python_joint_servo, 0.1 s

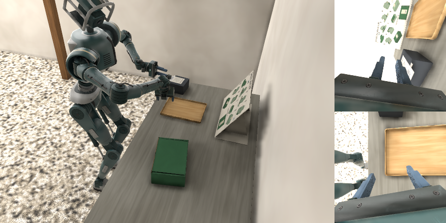R joints 85 40 -98 95 103 -56 -42, 484 -82 131, 1 47 -88, 100 1 2, 80. L joints 7 66 -54 126 -63 -41 22, 441 213 144, 95 -31 -6, -6 3 -100, 28. Torso joints 422. Base. Camera 653 -1479 1136, -9 78 -62, 99 13 2
right.servo_j([1.489, 0.696, -1.717, 1.659, 1.800, -0.978, -0.729])
right.gripper.move(0.080)
left.servo_j([0.122, 1.155, -0.934, 2.200, -1.106, -0.708, 0.385])
left.gripper.move(0.028)
torso.move(0.422)
base.move(0.000, 0.000, 0.000)

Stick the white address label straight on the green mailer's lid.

left.servo_j([0.075, 1.228, -0.913, 2.209, -1.174, -0.720, 0.489])
